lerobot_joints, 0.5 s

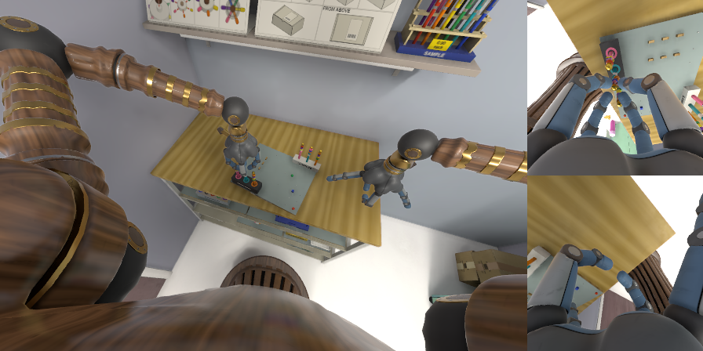R joints 71 95 -107 132 82 -73 -106, 493 -321 990, 0 0 -100, -98 22 0, 18, tips 0 -19 163, 146 0 157, 0 19 163, -146 0 158. L joints 48 104 -110 129 88 -66 -86, 518 179 1003, 0 0 -100, 97 26 0, 23, tips 0 21 178, 21 0 179, 0 -21 179, -21 0 179. Torso joints 389. Base. Camera 104 12 1620, 53 11 -84, 19 -98 0
{"right_j1.pos": 70.6, "right_j2.pos": 95.3, "right_j3.pos": -107.1, "right_j4.pos": 132.0, "right_j5.pos": 82.4, "right_j6.pos": -73.5, "right_j7.pos": -105.9, "right_grip.pos": 9, "right_thumb_x.pos": 0.0, "right_thumb_y.pos": -19.1, "right_thumb_z.pos": 163.3, "right_index_x.pos": 145.9, "right_index_y.pos": -0.2, "right_index_z.pos": 157.3, "right_middle_x.pos": -0.3, "right_middle_y.pos": 18.9, "right_middle_z.pos": 162.6, "right_ring_x.pos": -145.8, "right_ring_y.pos": -0.2, "right_ring_z.pos": 157.5, "left_j1.pos": 48.2, "left_j2.pos": 103.5, "left_j3.pos": -110.1, "left_j4.pos": 129.3, "left_j5.pos": 87.7, "left_j6.pos": -65.8, "left_j7.pos": -86.0, "left_grip.pos": 12, "left_thumb_x.pos": 0.0, "left_thumb_y.pos": 21.1, "left_thumb_z.pos": 178.4, "left_index_x.pos": 21.2, "left_index_y.pos": 0.4, "left_index_z.pos": 178.9, "left_middle_x.pos": -0.2, "left_middle_y.pos": -21.0, "left_middle_z.pos": 178.7, "left_ring_x.pos": -21.4, "left_ring_y.pos": 0.2, "left_ring_z.pos": 178.9, "t1.pos": 388.8, "forward.pos": 0.0, "left.pos": 0.0, "turn_left.pos": 0.0}

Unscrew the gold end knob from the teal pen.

{"right_j1.pos": 70.7, "right_j2.pos": 95.3, "right_j3.pos": -107.2, "right_j4.pos": 132.0, "right_j5.pos": 82.3, "right_j6.pos": -73.5, "right_j7.pos": -105.9, "right_grip.pos": 9, "right_thumb_x.pos": 0.0, "right_thumb_y.pos": -19.2, "right_thumb_z.pos": 163.3, "right_index_x.pos": 146.0, "right_index_y.pos": -0.3, "right_index_z.pos": 157.3, "right_middle_x.pos": -0.3, "right_middle_y.pos": 19.0, "right_middle_z.pos": 162.6, "right_ring_x.pos": -145.2, "right_ring_y.pos": -0.2, "right_ring_z.pos": 158.2, "left_j1.pos": 46.1, "left_j2.pos": 99.1, "left_j3.pos": -116.6, "left_j4.pos": 127.1, "left_j5.pos": 80.5, "left_j6.pos": -63.3, "left_j7.pos": -84.1, "left_grip.pos": 8, "left_thumb_x.pos": 0.0, "left_thumb_y.pos": 17.1, "left_thumb_z.pos": 178.4, "left_index_x.pos": 16.2, "left_index_y.pos": 0.4, "left_index_z.pos": 178.9, "left_middle_x.pos": -0.2, "left_middle_y.pos": -16.0, "left_middle_z.pos": 178.7, "left_ring_x.pos": -16.4, "left_ring_y.pos": 0.2, "left_ring_z.pos": 178.9, "t1.pos": 389.2, "forward.pos": 0.0, "left.pos": 0.1, "turn_left.pos": 0.0}
